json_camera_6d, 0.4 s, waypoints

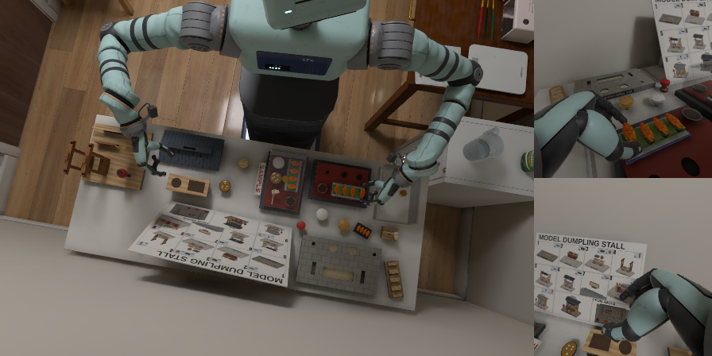R -273 -38 953, 62 34 71, -36 92 -13, 26, tips 13 12 104, 12 66 105, 5 36 62. L 310 49 1125, -63 0 77, 16 -98 13, 20, tips 12 -17 104, 12 -62 105, 6 -37 61. Base. Camera 1184, 0 -14 -99
{"right": {"position": [-0.273, -0.038, 0.953], "rotation": [0.696, 0.174, -0.697, -0.360, 0.924, -0.130], "gripper": 0.026, "thumb": [0.013, 0.012, 0.104], "index": [0.012, 0.066, 0.105], "middle": [0.005, 0.036, 0.062]}, "left": {"position": [0.310, 0.049, 1.125], "rotation": [-0.756, -0.210, -0.620, 0.163, -0.978, 0.134], "gripper": 0.020, "thumb": [0.012, -0.017, 0.104], "index": [0.012, -0.062, 0.105], "middle": [0.006, -0.037, 0.061]}, "base": [0.000, 0.000, 0.000]}

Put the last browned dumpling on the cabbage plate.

{"right": {"position": [-0.273, -0.037, 0.953], "rotation": [0.695, 0.174, -0.697, -0.360, 0.924, -0.129], "gripper": 0.026, "thumb": [0.013, 0.012, 0.104], "index": [0.012, 0.066, 0.105], "middle": [0.005, 0.036, 0.062]}, "left": {"position": [0.309, 0.049, 1.129], "rotation": [-0.753, -0.210, -0.623, 0.164, -0.978, 0.131], "gripper": 0.016, "thumb": [0.012, -0.019, 0.104], "index": [0.013, -0.059, 0.104], "middle": [0.005, -0.037, 0.062]}, "base": [0.000, 0.000, 0.000]}
